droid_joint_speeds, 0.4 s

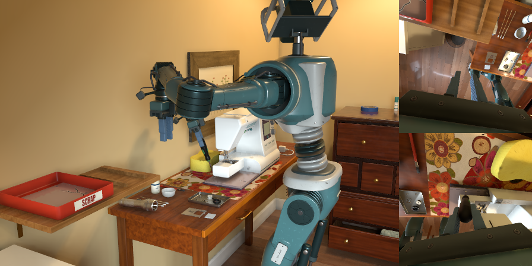R joints 82 24 -95 65 -91 98 -160, 514 -190 946, -27 -17 -95, 38 -92 6, 25. L joints 91 77 -79 123 96 -99 46, 359 328 1095, 1 0 -100, 1 -100 0, 24. Torso joints 470. Base. Camera -365 1397 1382, 48 -85 -21, -87 -49 -2

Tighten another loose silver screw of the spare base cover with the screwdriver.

[-0.01, 0.00, -0.01, 0.01, -0.01, -0.01, -0.07, 1.00, 0.00, 0.00, 0.00, 0.00, 0.00, 0.00, 0.00, 0.77, 0.000, 0.000, 0.000, 0.000]
